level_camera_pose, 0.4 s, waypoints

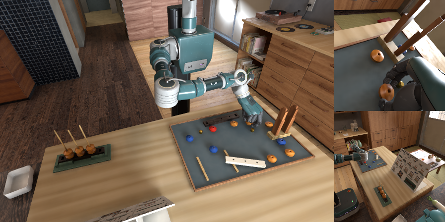R 355 620 644, 1 100 0, 62 -1 -78, 27, tips 15 25 124, 24 66 125, 6 67 125, -9 40 60, -20 40 55. Base. Camera 1444, -4 64 77, 100 6 0
R589655411501600500562499422027t500500500i500500500m500500500r500500500l500500500 B500500500

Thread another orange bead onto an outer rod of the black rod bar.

R576644409501600500560499420012t500504499i500499500m500497500r499501498l499501499
